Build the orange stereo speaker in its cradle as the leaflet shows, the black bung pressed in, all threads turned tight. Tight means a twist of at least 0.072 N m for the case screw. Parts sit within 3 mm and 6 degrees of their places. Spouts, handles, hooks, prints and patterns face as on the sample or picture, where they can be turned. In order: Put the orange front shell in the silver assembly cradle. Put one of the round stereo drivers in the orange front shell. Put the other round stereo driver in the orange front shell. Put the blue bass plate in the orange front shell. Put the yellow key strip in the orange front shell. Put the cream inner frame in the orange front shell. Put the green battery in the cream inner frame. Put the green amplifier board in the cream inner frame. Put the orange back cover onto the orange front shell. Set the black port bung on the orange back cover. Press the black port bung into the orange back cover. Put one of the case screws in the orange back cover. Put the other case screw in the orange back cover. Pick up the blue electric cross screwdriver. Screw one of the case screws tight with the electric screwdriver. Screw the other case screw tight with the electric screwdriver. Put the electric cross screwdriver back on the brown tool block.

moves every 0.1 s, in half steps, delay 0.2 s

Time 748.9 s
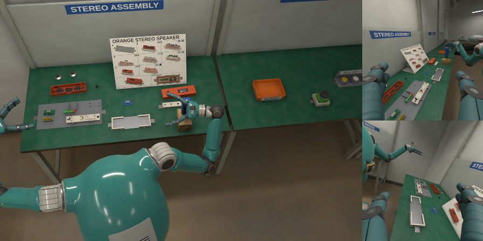C559 R502835468400507506502456590126t500425646i512574647m488574647e553891421 L340818446580507559558513420126t500575645i512426647m488426647e315870367

hold
B501501496
B503503486
B507506473
B510509460
B513511448
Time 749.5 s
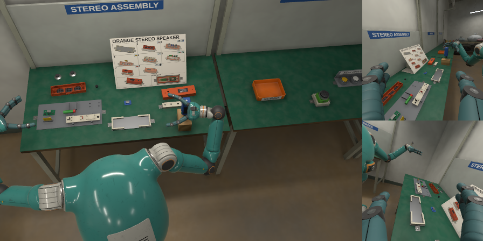C559 R504835467401507509505456590126t500425646i512574647m488574647e553891419 L342818449582507557556513418126t500575645i512426647m488426647e314870369

B516513439
B518514432
B519515428
B519516427
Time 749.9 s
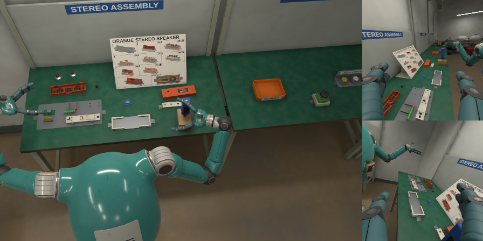C559 R514835460403507525519456588126t500425646i512574647m488574647e554891406 L351818469590508543542513410126t500575645i512426647m488426647e310870393

B518515428
B517514431
B516513438
B514511447
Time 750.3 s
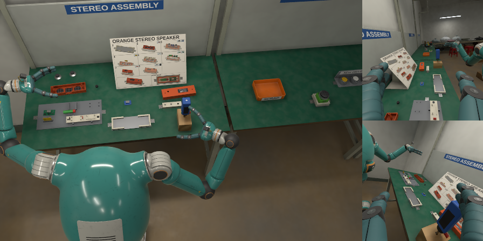C559 R524835448411507546538456581126t500425646i512574647m488574647e552891387 L367818494597507521520513403126t500575645i512426647m488426647e311870428

B511509458
B507507470
B504504483
hold
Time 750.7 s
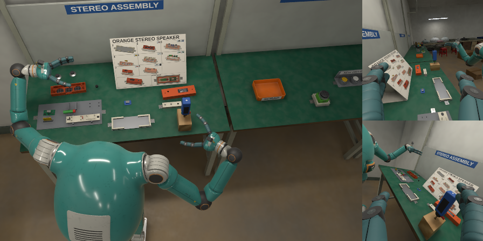C559 R530835440419507559550456575126t500425646i512574647m488574647e547891373 L381818508600508506505513401126t500575645i512426647m488426647e317870454

hold
hold
hold
hold
